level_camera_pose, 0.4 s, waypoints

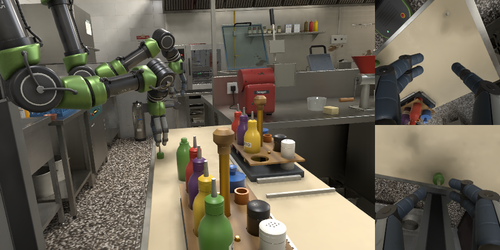R -114 256 888, 0 100 0, 38 0 -92, 37, tips 0 -28 145, 12 27 147, -12 27 146. L -49 131 1163, 0 100 0, 59 0 80, 47, tips 0 33 146, 12 -31 147, -12 -31 146. Base. Camera 1238, -1 23 97, 100 5 0
R472564472500600500538500408037t500500500i500500500m500500500 L488533541500600500559500580047t500500500i500500500m500500500 B500500500

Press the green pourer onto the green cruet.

R472572472500600499538499408027t500508498i500493499m500493499 L488533541500600500559500580046
